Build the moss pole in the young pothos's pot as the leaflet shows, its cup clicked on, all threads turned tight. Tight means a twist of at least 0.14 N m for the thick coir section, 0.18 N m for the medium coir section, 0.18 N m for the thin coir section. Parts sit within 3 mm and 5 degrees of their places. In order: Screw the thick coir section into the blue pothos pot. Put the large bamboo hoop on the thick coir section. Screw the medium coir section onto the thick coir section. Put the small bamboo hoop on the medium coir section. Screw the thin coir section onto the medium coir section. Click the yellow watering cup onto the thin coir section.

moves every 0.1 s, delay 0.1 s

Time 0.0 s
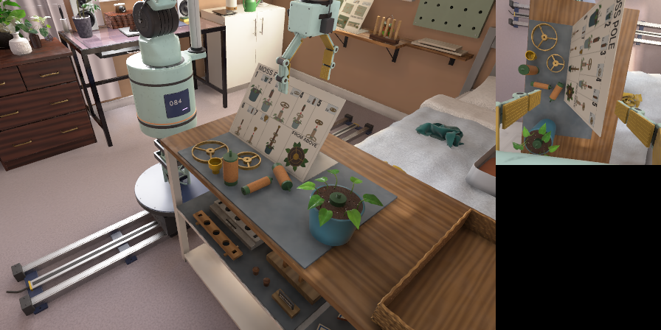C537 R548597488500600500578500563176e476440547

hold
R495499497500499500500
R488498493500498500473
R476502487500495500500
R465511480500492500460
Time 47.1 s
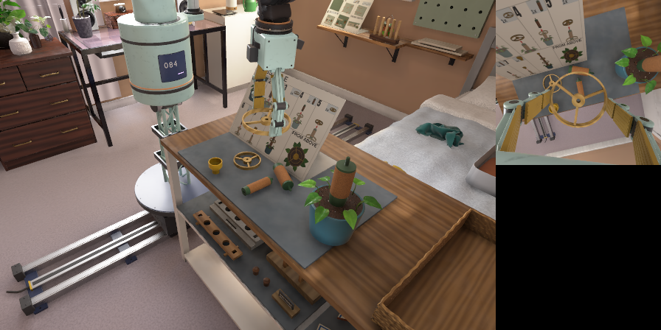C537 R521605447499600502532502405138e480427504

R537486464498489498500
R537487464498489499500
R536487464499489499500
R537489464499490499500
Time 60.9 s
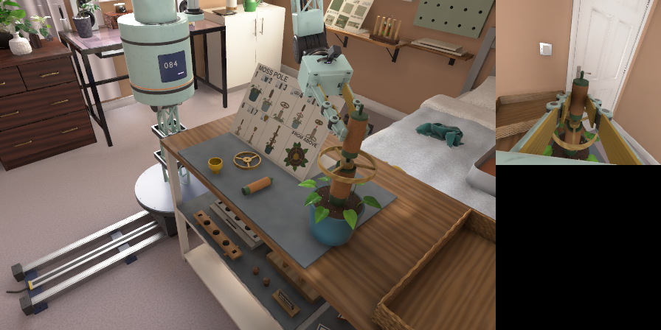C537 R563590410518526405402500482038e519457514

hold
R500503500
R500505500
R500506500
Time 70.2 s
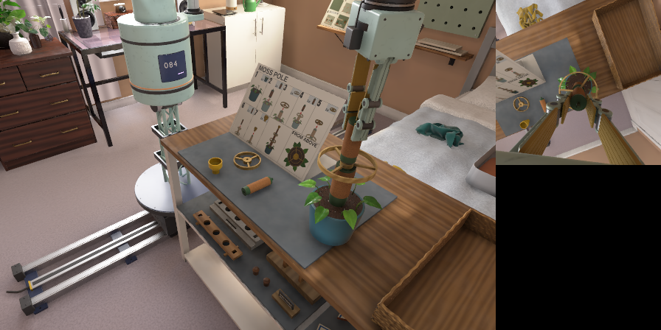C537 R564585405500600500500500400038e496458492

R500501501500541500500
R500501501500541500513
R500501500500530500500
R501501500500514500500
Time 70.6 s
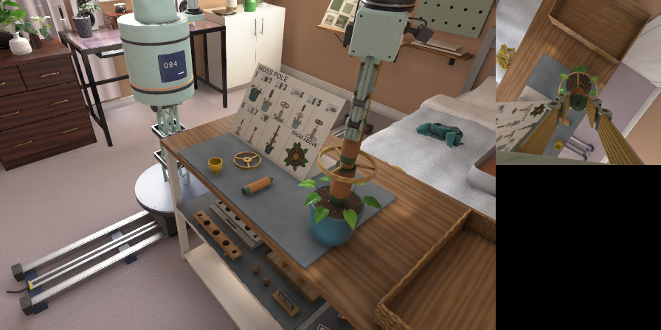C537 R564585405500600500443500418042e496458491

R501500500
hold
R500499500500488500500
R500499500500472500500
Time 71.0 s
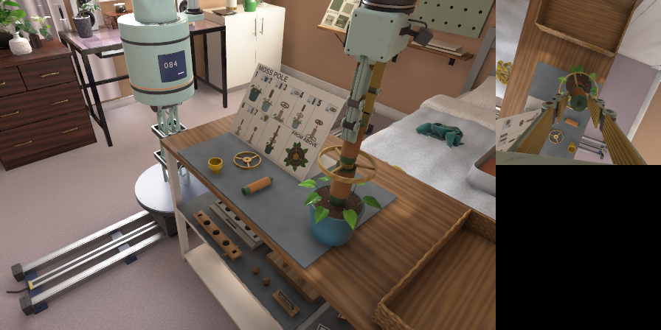C537 R564585405500600500439500421052e496458491

R500500500500461500500
R500500500500458500500
R500500500500459500500
R500500500500459500500
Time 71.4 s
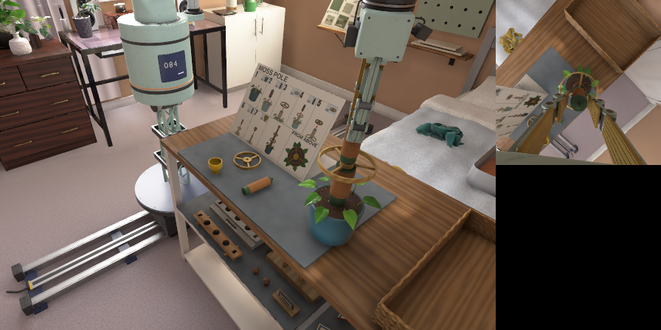C537 R564585405500600500491500400051e496458492

R500500500500460500500
R500500500500460500500
R500500500500460500500
R500500500500459500500
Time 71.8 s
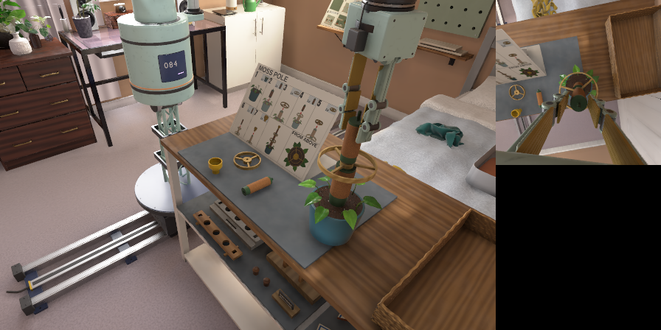C537 R564585405500600500549500413051e496457492

R500500500500460500500
R500500500501460500500
R500500500501460500500
R500501500500460500500
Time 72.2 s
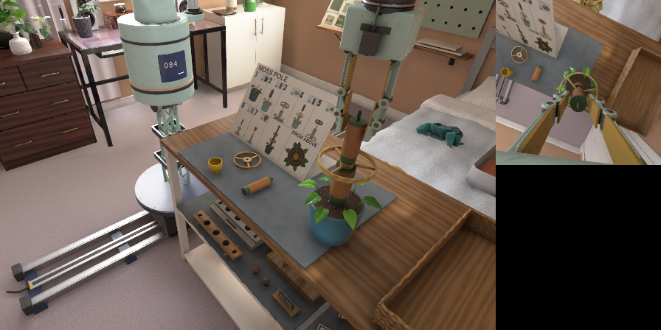C537 R564585405500600500590500456052e496458491

R500500500500460500500
R500499500500460500500
R500500500500460500500
R499501500500459500500
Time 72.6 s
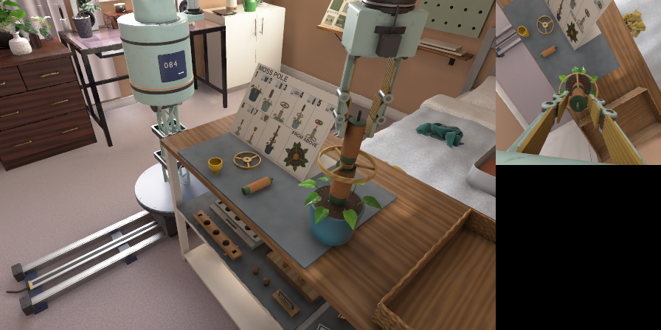C537 R564585405500600500599500514051e496458491

R500500500500459500500
R500500500500460500500
R500500500500460500500
R500499500500460500500
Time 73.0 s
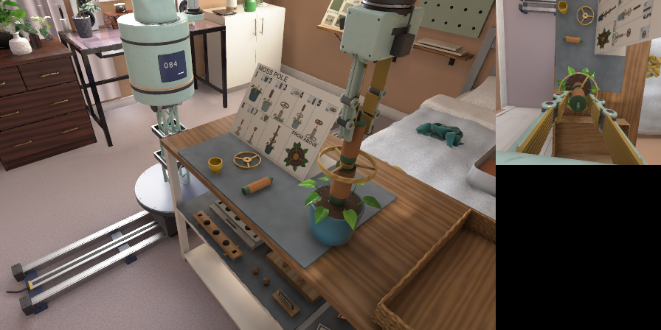C537 R564585405500600500573500568051e496457492

R500500500500460500500
R500500500500460500500
R500500500500460500500
R500500500500460500500
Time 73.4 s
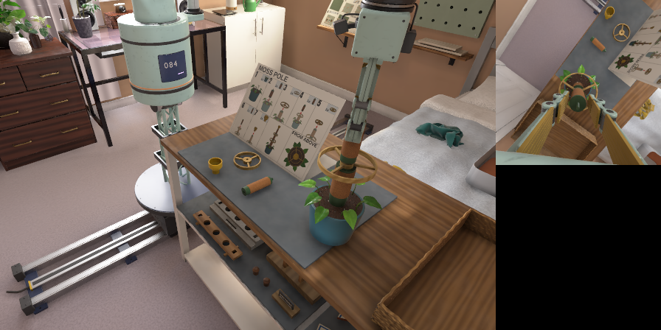C537 R564585405500600500521500598052e496457492

R500501500500460500500
R500500500500460500500
R500500500500459500500
R500500500500459500500
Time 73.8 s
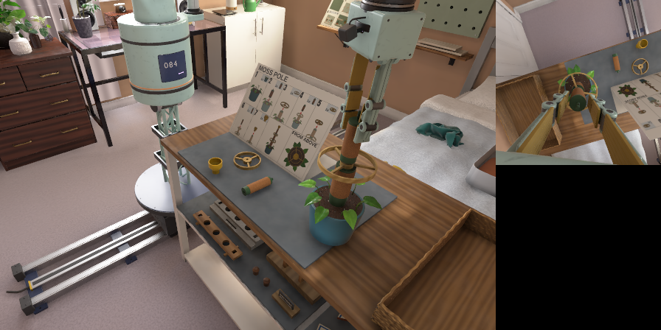C537 R564585405500600500463500593051e496457492

R500500500500460500500
R500500500500469500500
R500500500500485500500
hold
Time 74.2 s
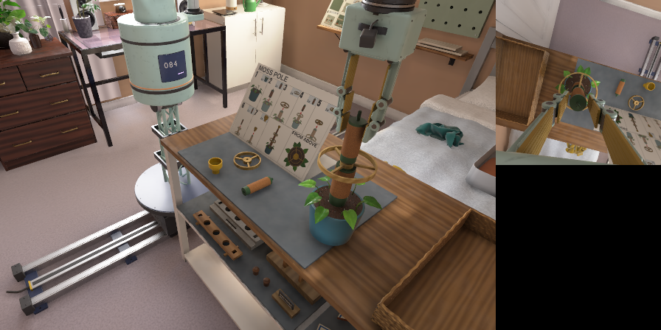C537 R564585405500600500422500563052e496457492

hold
hold
hold
R501500500500500500479
hold
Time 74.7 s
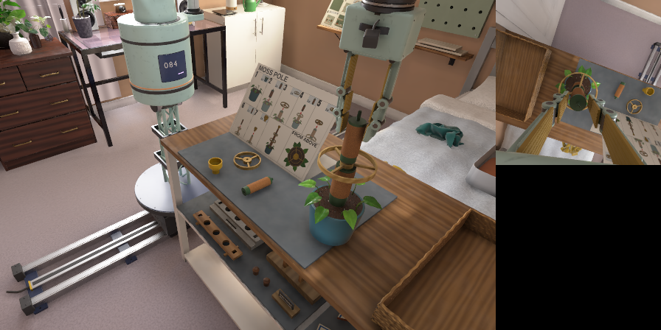C537 R564585405500600500422500562052e496457492

hold
hold
hold
hold
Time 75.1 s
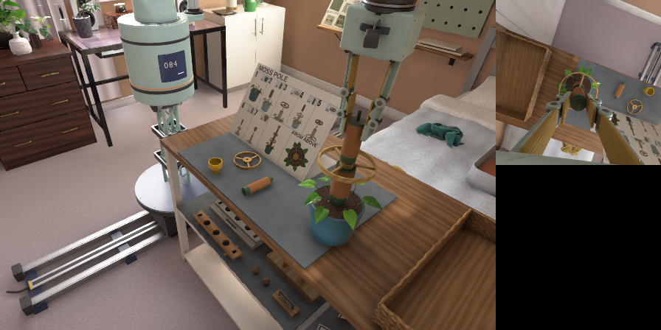C537 R564585405500600500422500562038e496458492

R500500500500503500500
R500500500500517500490
R500500500500532500500
R500500500500539500500
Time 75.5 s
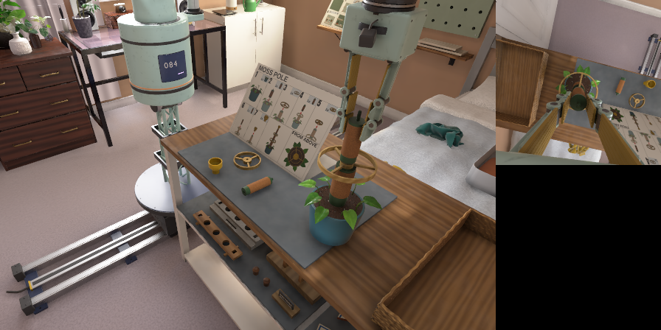C537 R564585405500600500439500579038e496458492

R500500500500540500500
R500500500500540500500
R499500500500540500500
R499500500500540500500
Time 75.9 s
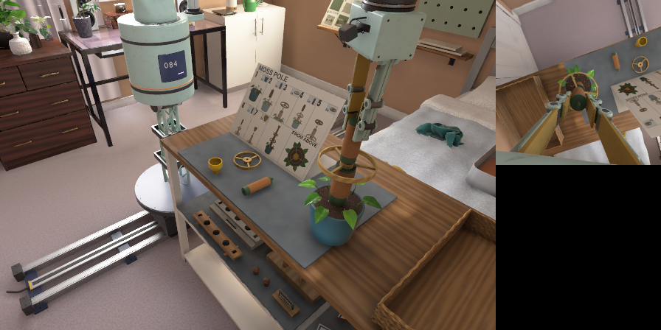C537 R564585405500600500494500600038e496458491

R500500500500541500500
R500500500500541500500
R500500501500540500500
R499500501500540500500
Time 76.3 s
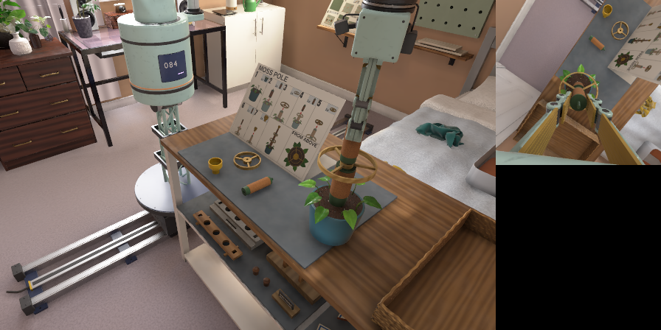C537 R564585405500600500552500585038e496458491

R500500501500540500500
R500500501500540500500
R500500501500540500500
R500500501500541500500
